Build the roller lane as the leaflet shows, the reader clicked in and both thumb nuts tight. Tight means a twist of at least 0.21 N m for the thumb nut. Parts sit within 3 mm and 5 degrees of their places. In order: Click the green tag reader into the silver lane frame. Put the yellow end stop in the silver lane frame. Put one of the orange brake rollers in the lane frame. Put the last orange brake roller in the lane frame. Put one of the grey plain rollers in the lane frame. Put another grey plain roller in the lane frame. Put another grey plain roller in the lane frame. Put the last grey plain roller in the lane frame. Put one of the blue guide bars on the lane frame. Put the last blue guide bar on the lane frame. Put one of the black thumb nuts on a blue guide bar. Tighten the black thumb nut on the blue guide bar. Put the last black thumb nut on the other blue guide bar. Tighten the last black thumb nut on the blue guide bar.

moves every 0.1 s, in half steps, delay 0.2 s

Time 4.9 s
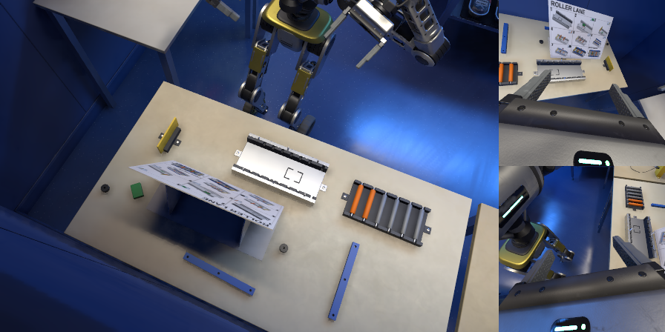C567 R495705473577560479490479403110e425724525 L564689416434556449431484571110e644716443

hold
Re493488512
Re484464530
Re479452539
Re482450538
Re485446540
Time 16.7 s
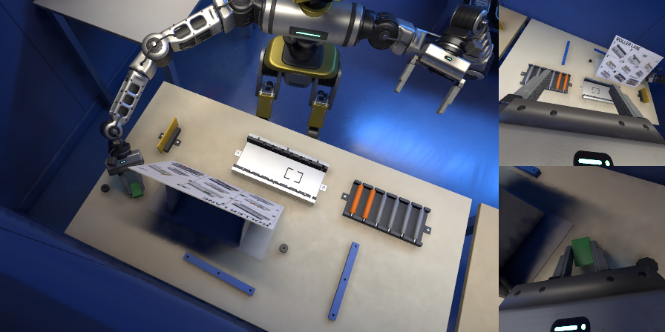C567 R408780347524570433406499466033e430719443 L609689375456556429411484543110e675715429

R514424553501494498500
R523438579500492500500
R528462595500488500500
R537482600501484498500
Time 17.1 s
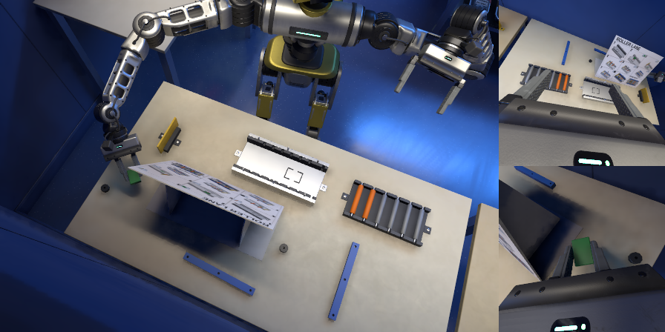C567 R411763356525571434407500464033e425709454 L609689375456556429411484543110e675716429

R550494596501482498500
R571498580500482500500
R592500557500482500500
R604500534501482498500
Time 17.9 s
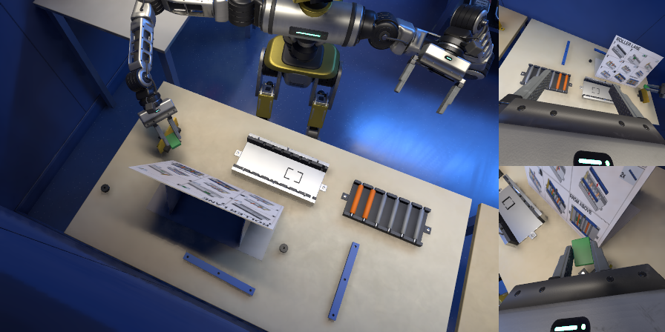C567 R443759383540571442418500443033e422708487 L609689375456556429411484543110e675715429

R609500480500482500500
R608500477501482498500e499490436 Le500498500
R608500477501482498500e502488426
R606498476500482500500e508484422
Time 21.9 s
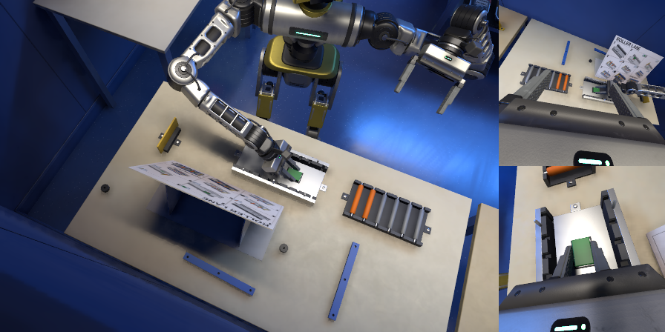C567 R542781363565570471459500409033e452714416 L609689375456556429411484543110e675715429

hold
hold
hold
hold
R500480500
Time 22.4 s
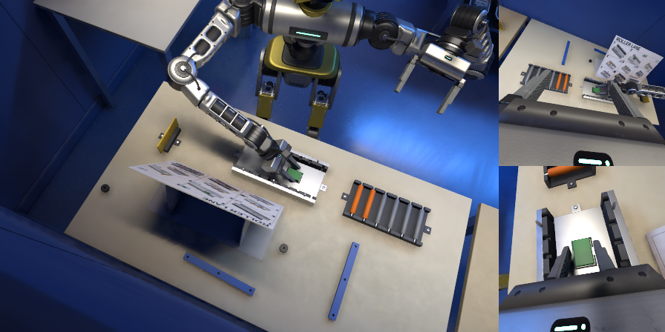C567 R543781363565570471459499409043e452714416 L609689375456556429411484543110e675715429

R495458502
R477442508
R459438516502504501500
R439450519502516501500
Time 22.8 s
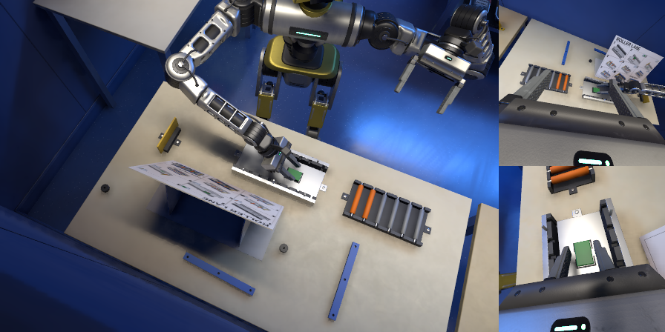C567 R541774363565570470459499409043e450711417 L609689375456556429411484543110e675715429

R427468522502528501497e452454551
R420484525504534502500
R420492525504536500500
R419498524504536500500
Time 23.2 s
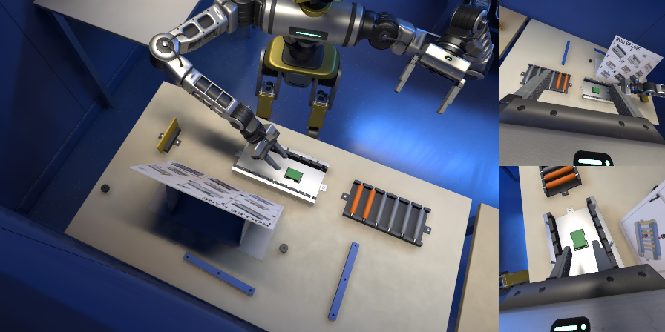C567 R529765367561571463449500414039e440702427 L609689375456556429411484543110e675716429

R417500523504536502500
R418500526504534502500
R418500526504534500497e466508575
R416500525504536500500e475506571
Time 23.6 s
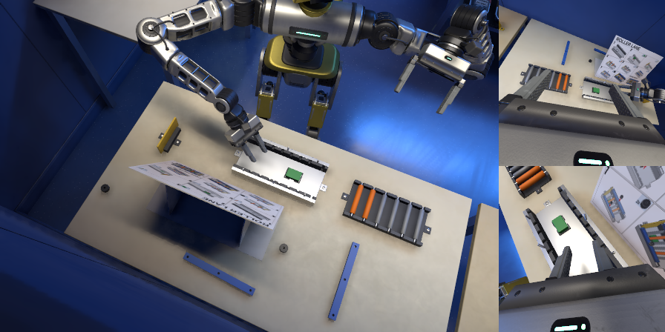C567 R509764373546572448425501434040e430702442 L609689375456556429411484543110e674716429

R417500527504536502500e480504571
R417500527504536502500
R415500526504536502497
R415500526504536502500
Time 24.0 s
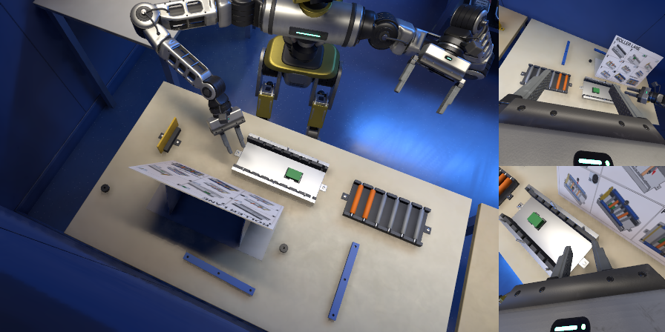C567 R490764379530574440410502457037e423704459 L609689375456556429411484543110e675715429

R417500527504534502500
R417500527504534500500
R416500529504536500497
R416500529504536502500
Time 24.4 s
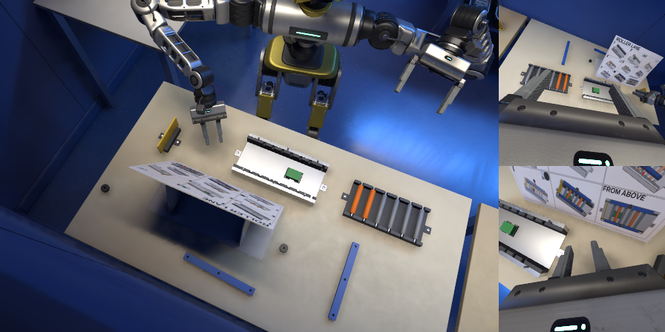C567 R471764385513576436401502483034e421706475 L609689375456556429411484543110e675716429

R416500529504536502500
R416498529504536502500
R416498529504536502500
R417500530504534502500
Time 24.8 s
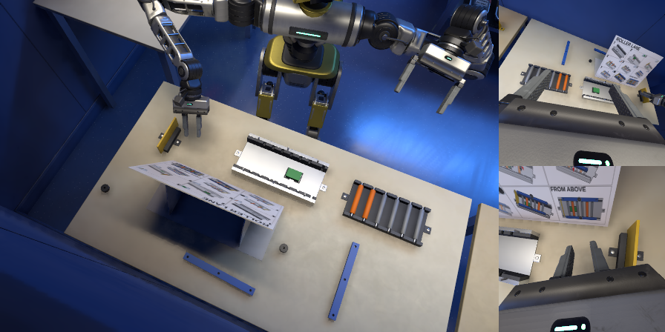C567 R452763392494577437401502511031e422708488 L609689375456556429411484543110e675716429

R424500527502532501497e510508535
R441500520502524501500e507508524
R460498515502516501500e506506515
R480500507502510501500
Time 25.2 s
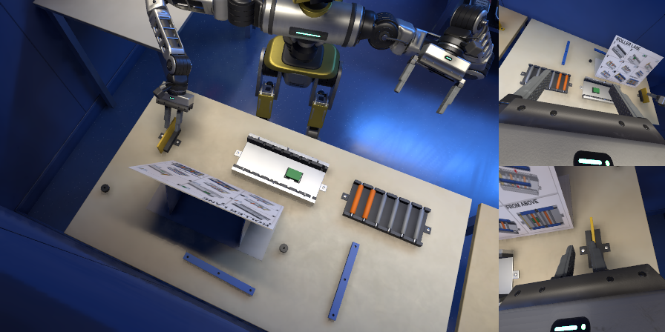C567 R437763398480578441406501533027e424709497 L609689375456556429411484543110e675715429

hold
hold
hold
hold
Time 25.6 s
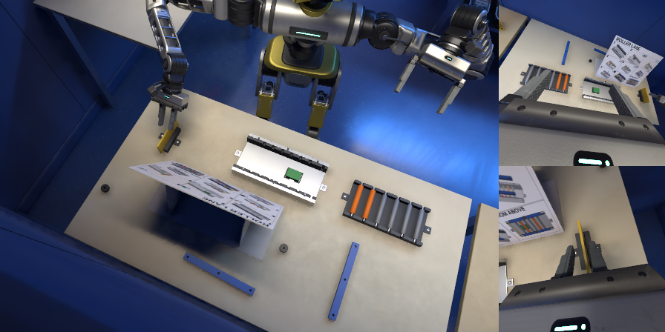C567 R431763399475579444409500541028e425710499 L609689375456556429411484543110e675716429

hold
R497512494
R493526487500498500500
R493536487
R497538494
R500532500
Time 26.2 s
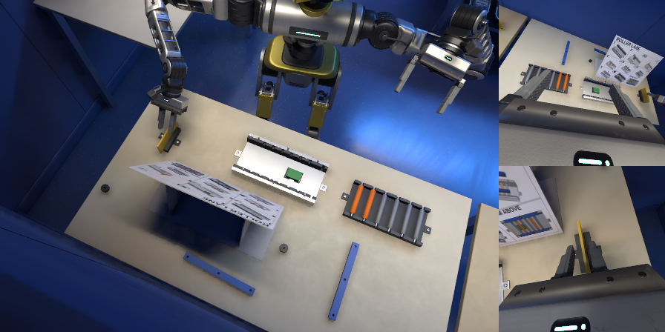C567 R430767398475579444408500540028e424710497 L609689375456556429411484543110e675716429

R500524500
R500512500
hold
hold
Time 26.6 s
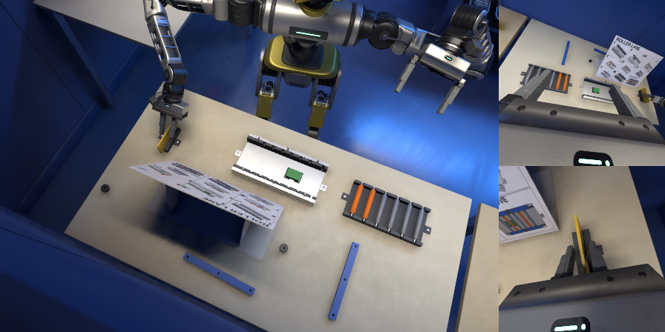C567 R430773397475579444408500540028e424709495 L609689375456556429411484543110e675716429

R500500500500500500472
R500500500
hold
hold
hold
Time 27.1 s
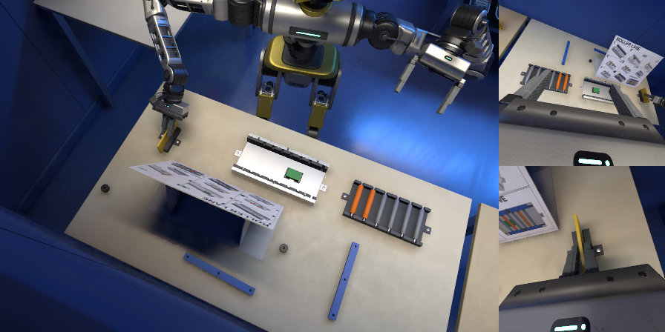C567 R430774397475579444408500540005e424709494 L609689375456556429411484543110e675716429

hold
R500486500
R500468500
R506452497
R517442493
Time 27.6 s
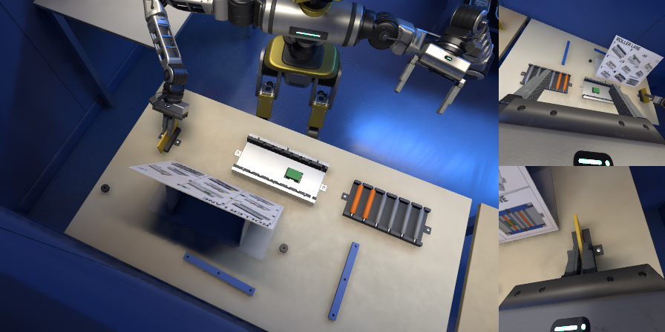C567 R430772397475579444408500540005e424709495 L609689375456556429411484543110e675716429

R545444484
R573454474
R590470469
R598486467
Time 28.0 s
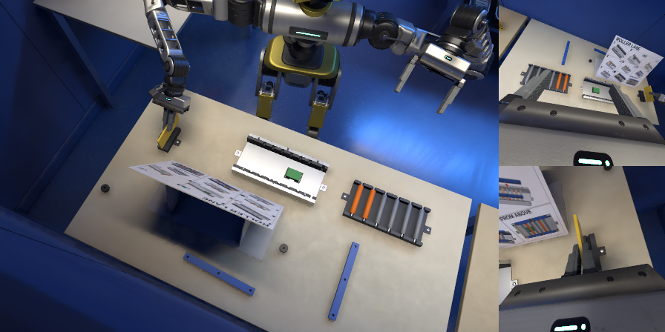C567 R435761396476579444408500540005e423709494 L609689376456556429411484543110e675716429

R601496466e497476389
R599498465e510472378
R598498467e523474374
R600500468e534480375
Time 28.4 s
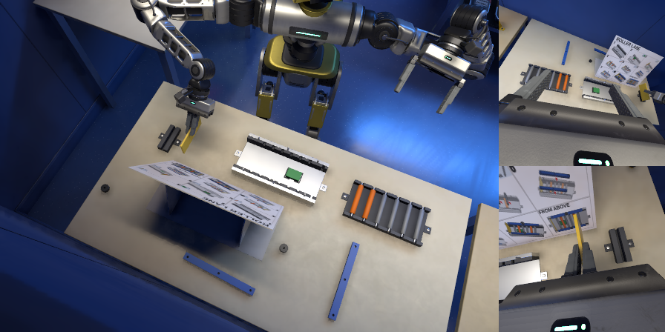C567 R456757388475579444408500540005e421704472 L609689375456556429411484542110e675715429

R600502468e546486379
R601500466e560490382
R601500466e569490390
R601500466
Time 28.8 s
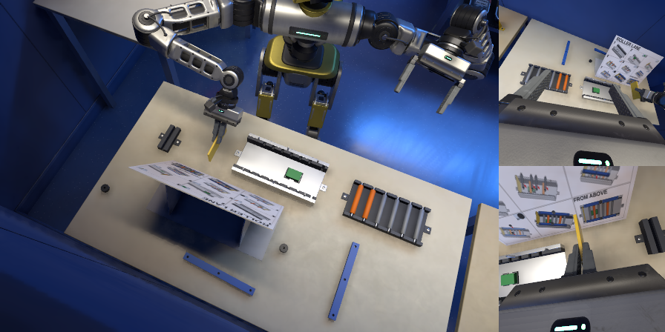C567 R475757382475579444408500540005e429700444 L609689375456556429411484542110e675715429

R598500467
R600500468
R601500466e590500431
R600500468e593498442
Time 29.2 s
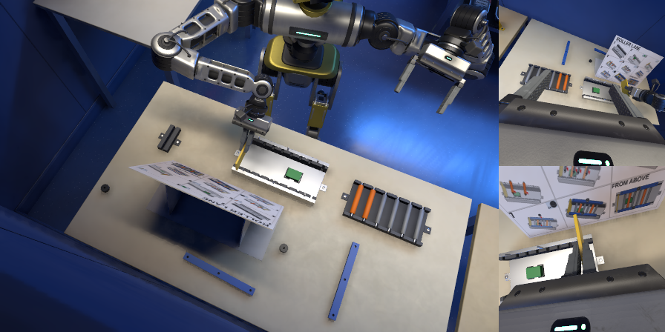C567 R500757373475579444409500540005e445699422 L609689375456556429411484542110e675715429

R598498467
R598498467
R600500468
R600500468
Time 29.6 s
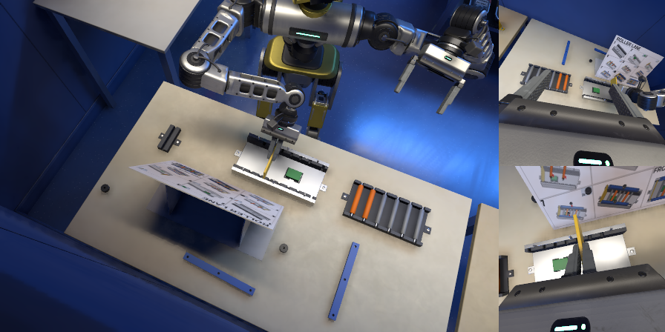C567 R522757366475579444409500541005e466699408 L609689375456556429411484542110e675715429

R599502465
R596506466
R582516472
R564528478
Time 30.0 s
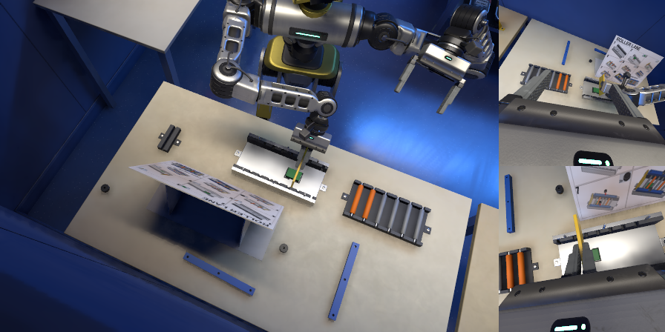C567 R545757359475579444409499541005e488702402 L609689375456556429411484542110e675715429

R535534485
R510532494
R498520499
hold
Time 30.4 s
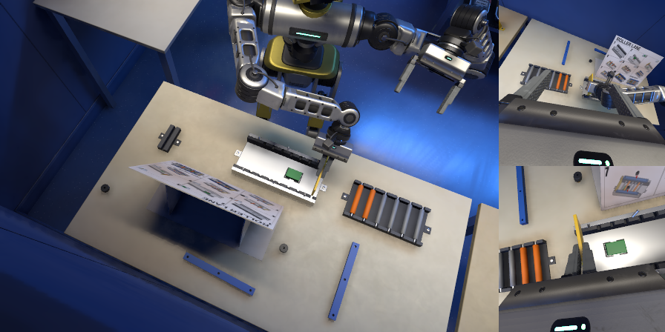C567 R559761354475579444409500541005e504706402 L609689375456556429411484542110e675715429

hold
hold
R501502498
R501504498
hold
